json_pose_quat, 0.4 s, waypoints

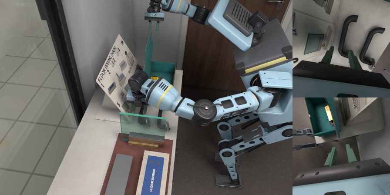R 661 -200 218, 0 38 -93, 100 -1 0, 30. L 655 312 70, 0 -8 -100, -100 0 0, 46. Base. Camera 492 1152 972, 11 -72 -69, -99 -16 0
{"right": {"position": [0.661, -0.200, 0.218], "rotation": [0.136, -0.697, -0.691, -0.135], "gripper": 0.030}, "left": {"position": [0.655, 0.312, 0.070], "rotation": [0.028, 0.708, -0.705, 0.029], "gripper": 0.046}, "base": [0.000, 0.000, 0.000]}

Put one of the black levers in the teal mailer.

{"right": {"position": [0.661, -0.199, 0.218]}, "left": {"position": [0.655, 0.306, 0.014], "rotation": [0.028, 0.711, -0.702, 0.029]}}
